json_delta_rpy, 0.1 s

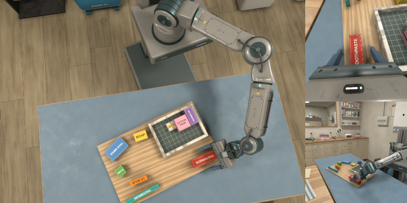R 687 -75 42, 2 -71 -71, -100 -3 0, 83. Base. Camera 564 -270 1105, -19 7 -98, 36 93 -1

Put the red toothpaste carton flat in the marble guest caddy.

{"arm": {"grip": 0.39}}
